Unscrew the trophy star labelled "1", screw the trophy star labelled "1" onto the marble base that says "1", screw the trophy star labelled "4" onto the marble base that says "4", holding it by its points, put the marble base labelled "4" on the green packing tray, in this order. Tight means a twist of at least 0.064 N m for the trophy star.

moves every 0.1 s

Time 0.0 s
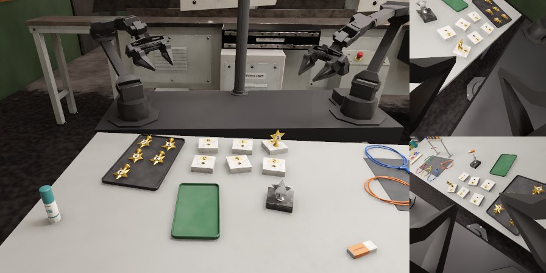C529 R466570487553559439423504437066 L584578490428562469454491589066

R501496499499500499500 L499495499499500501500
L498495498496503499500
L495496497492507496500
L491496495486515491500
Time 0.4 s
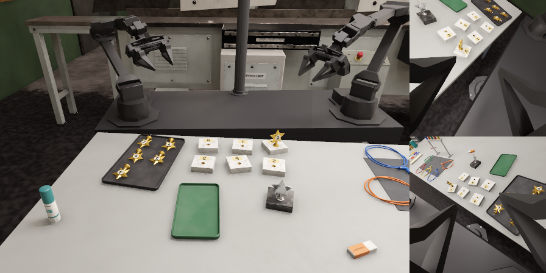C529 R466570487553559439423504437066 L584578490429563470458496591066

L487495493479523486500
L483495491474529483500
L482495490472533481500
L481496490472534481500
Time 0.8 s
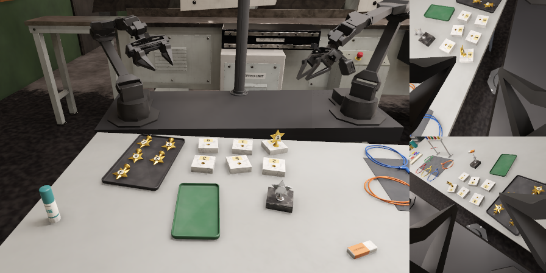C529 R466570487553559439423504437066 L580579488433569473491528596066

L482496489472536481500
L482497488472536482500
L483498488473537482500
L484498488473537483500
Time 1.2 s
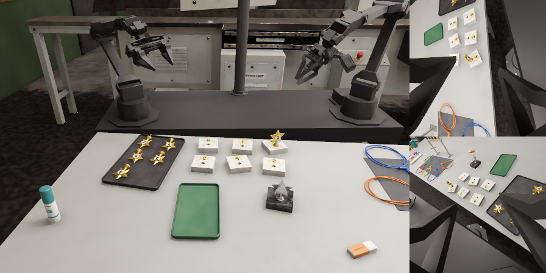C529 R466570487553559439423504437066 L576580485437575477530550581066

L484499488474538483500
L484499488475539484500
L484500488475540484500
L485500488476540484500
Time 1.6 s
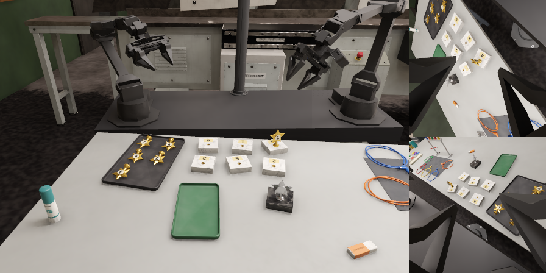C529 R466570487553559439423504437066 L571581481444581482573558536066

L485501487477540485500
L485502487477541485500
L485503487478542486500
L486504487479543486500
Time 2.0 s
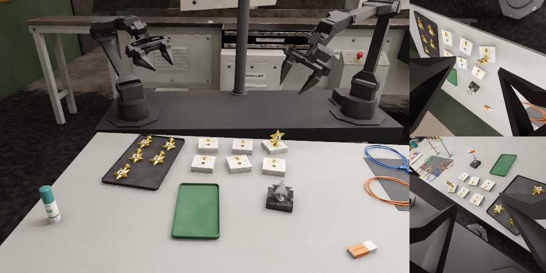C529 R466570487553559439423504437066 L567584478450586485587549491066

L486505487480543486500
L487506486481543487500
L488506486482543487500
L489506486482544488500
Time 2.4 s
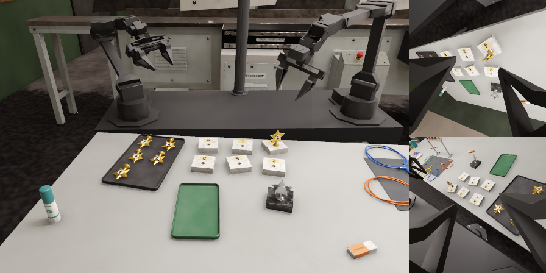C529 R466570487553559439423504437066 L564588474459591489573525436066

L490506486483544488500
L489507486484545488500
L489508486485545488500
L489509486487546489500
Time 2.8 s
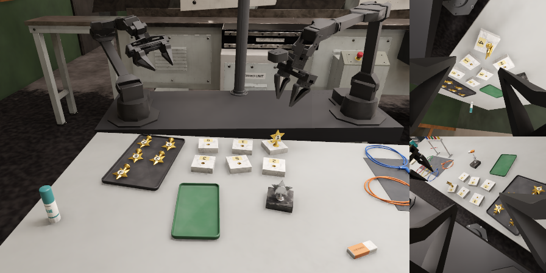C529 R466570487553559439423504437066 L561592470468594492534504406066

L490509486488546489500
L491510487489546490500
L492510486489546490500
L493510487490546490500
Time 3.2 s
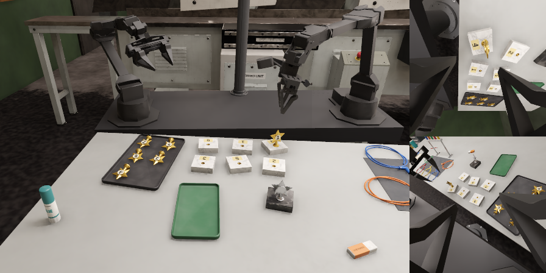C529 R466570487553559439423504437066 L559597467477597496481491402066

L494510487491547490500
L494510488493547491500
L494510488494548491500
L494511488495547491500
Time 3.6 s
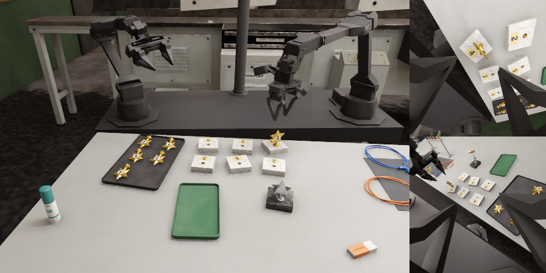C529 R466570487553559439423504437066 L557602463487599499432490427066

L495512488496546492500
L496511490497541493500
L496507492498533495500
L497503495499522497500
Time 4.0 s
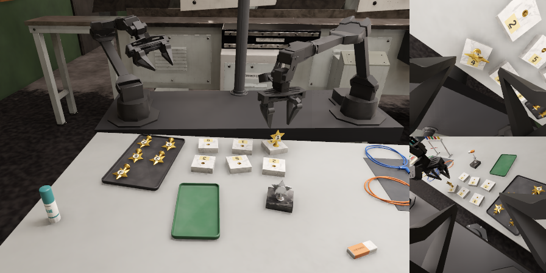C529 R466570487553559439423504437066 L557607461495600501407496464066

L497498497
L497495498499505500500
hold
hold
hold
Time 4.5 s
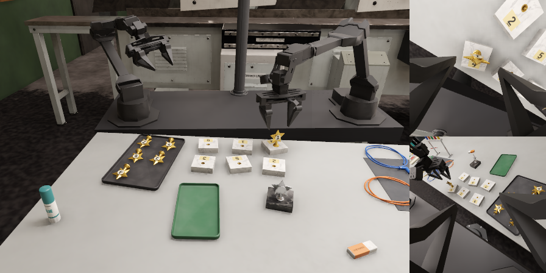C529 R466570487553559439423504437066 L557608460497600502405497470066

hold
L498498499499500502500
L499504498500500502500
L499511498501500502500
L501515498
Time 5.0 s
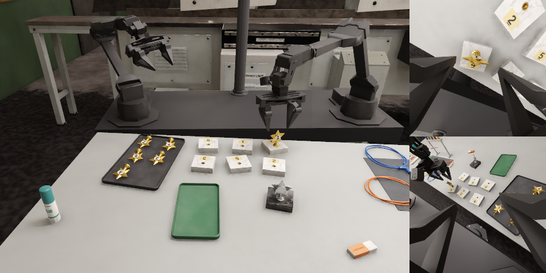C529 R466570487553559439423504437066 L556610460496600502405497470066

L501517498501499501500
L502516499
L501513499
L501509499
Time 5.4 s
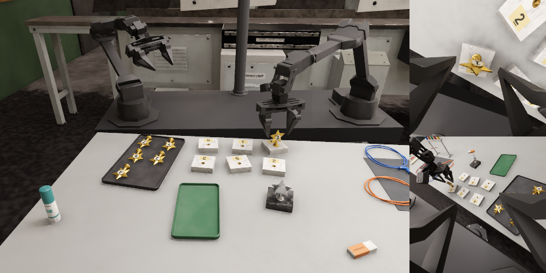C529 R466570487553559439423504437066 L557616460496600503405497469066

L500505499
hold
hold
hold
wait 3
